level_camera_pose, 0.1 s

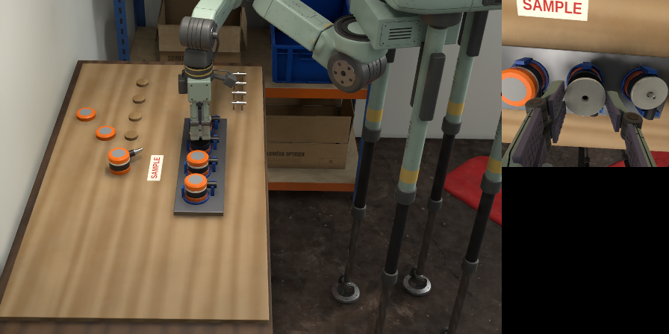R -99 1033 1498, 0 100 0, -7 0 100, 47. Base. Camera 1932, 1 61 79, 100 -2 0
R475758624500600500493500600047 B500500500

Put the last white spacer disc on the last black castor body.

R475761624500600500493500600044
